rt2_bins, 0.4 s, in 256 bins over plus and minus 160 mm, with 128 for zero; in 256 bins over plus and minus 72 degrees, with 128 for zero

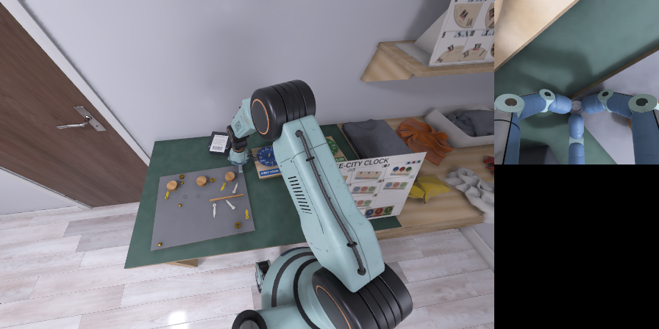R 524 177 8, 1 1 -100, -49 87 0, 14, tips 0 -15 132, 13 7 132, -13 7 132. Base. Head -7 56. Camera 39 201 734, 56 -7 -83, -13 -99 0

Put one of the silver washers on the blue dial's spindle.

0 129 119 152 128 128 126 255 128 128 128 129 128 128 128 128 128 128 128 128 128 128
